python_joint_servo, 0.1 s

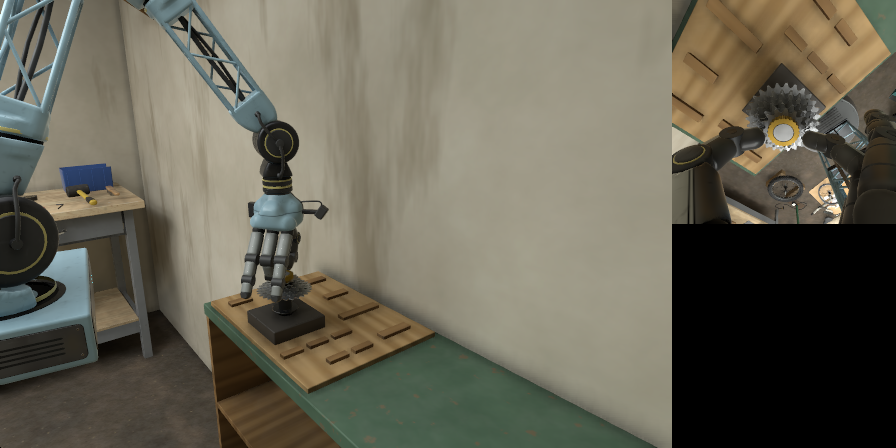R joints -29 18 -29 130 15 35 122, 531 32 135, 0 0 -100, -67 -74 0, 45, tips 0 -36 158, 30 109 169, 0 33 160, -30 112 167. Torso joints 542. Camera 205 -837 505, 45 85 -28, 88 -47 -2
arm.servo_j([-0.508, 0.311, -0.498, 2.271, 0.264, 0.611, 2.124])
arm.gripper.move(0.045)
arm.move_thumb(0.000, -0.036, 0.158)
arm.move_index(0.030, 0.109, 0.169)
arm.move_middle(0.000, 0.033, 0.160)
arm.move_ring(-0.030, 0.112, 0.167)
torso.move(0.542)

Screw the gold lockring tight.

arm.servo_j([-0.511, 0.306, -0.501, 2.269, 0.259, 0.617, 2.128])
arm.gripper.move(0.053)
arm.move_thumb(0.000, -0.041, 0.163)
arm.move_index(0.030, 0.123, 0.158)
arm.move_middle(0.000, 0.038, 0.166)
arm.move_ring(-0.030, 0.122, 0.160)
